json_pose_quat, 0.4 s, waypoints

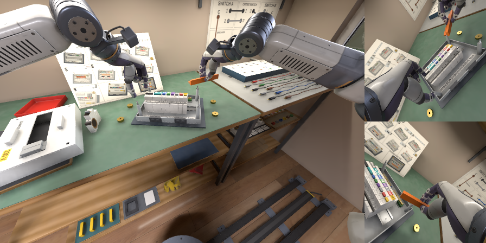R 632 -117 142, 28 12 -95, 87 38 30, 6, tips 14 37 123, 24 57 126, 7 59 125, -10 43 56, -22 42 51. L 545 134 135, 2 -1 -100, -92 39 -2, 37, tips 15 -11 125, 15 -82 126, 6 -44 74, -10 -40 66, -21 -39 59. Base. Head -2 41. Camera 134 -3 336, 75 -3 -66, -4 -100 0
{"right": {"position": [0.632, -0.117, 0.142], "rotation": [0.084, 0.541, 0.827, 0.127], "gripper": 0.006, "thumb": [0.014, 0.037, 0.123], "index": [0.024, 0.057, 0.126], "middle": [0.007, 0.059, 0.125], "ring": [-0.010, 0.043, 0.056], "little": [-0.022, 0.042, 0.051]}, "left": {"position": [0.545, 0.134, 0.135], "rotation": [0.004, -0.554, 0.832, -0.008], "gripper": 0.037, "thumb": [0.015, -0.011, 0.125], "index": [0.015, -0.082, 0.126], "middle": [0.006, -0.044, 0.074], "ring": [-0.010, -0.040, 0.066], "little": [-0.021, -0.039, 0.059]}, "base": [0.000, 0.000, 0.000], "head": [-0.036, 0.720]}

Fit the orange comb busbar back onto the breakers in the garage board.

{"right": {"position": [0.562, 0.008, 0.141], "rotation": [0.124, 0.690, 0.699, 0.140], "gripper": 0.000, "thumb": [0.017, 0.054, 0.117], "index": [0.022, 0.047, 0.122], "middle": [0.006, 0.051, 0.121], "little": [-0.021, 0.041, 0.051]}, "left": {"position": [0.490, 0.277, 0.135], "rotation": [0.002, -0.434, 0.901, -0.010]}}
